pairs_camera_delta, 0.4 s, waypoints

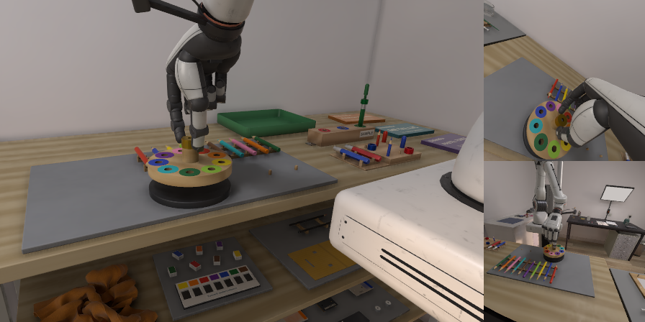R -92 -45 568, -5 93 37, -43 -35 83, 16, tips 15 40 177, 31 91 179, 9 63 99, -14 59 89, -30 58 80. Base. Camera 273, 4 -94 -35

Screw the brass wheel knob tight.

position x=+0 y=+0 z=+0 rotation rx=-0.1 ry=+0.0 rz=+0.1 grip=-16 thumb thumb_x=-6 thumb_y=+17 thumb_z=-1 index index_x=+6 index_y=-16 index_z=-2 middle middle_x=+0 middle_y=+0 middle_z=+0 ring ring_x=+0 ring_y=+0 ring_z=-1 little little_x=+0 little_y=+0 little_z=+0 | base forward=+0 left=+0 turn_left=+0.0
